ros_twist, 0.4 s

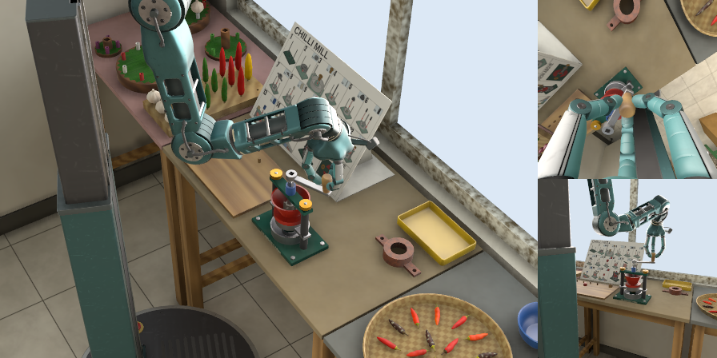R 408 -36 238, -1 2 -100, -72 -69 -1, 17, tips 0 -17 151, 14 8 152, -15 9 152. Base. Camera 38 -1448 1590, 12 72 -68, 99 -17 0

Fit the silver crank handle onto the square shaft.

twist: {linear: {x: -0.001, y: 0.001, z: -0.024}, angular: {x: 0.00, y: 0.00, z: 0.00}}
gripper: {position: 0.003}
thumb: {thumb_x: 0.000, thumb_y: 0.000, thumb_z: 0.000}
index: {index_x: 0.000, index_y: 0.005, index_z: 0.002}
middle: {middle_x: 0.000, middle_y: 0.000, middle_z: 0.000}
cmd_vel: {linear: {x: 0.000, y: 0.000}, angular: {z: 0.000}}
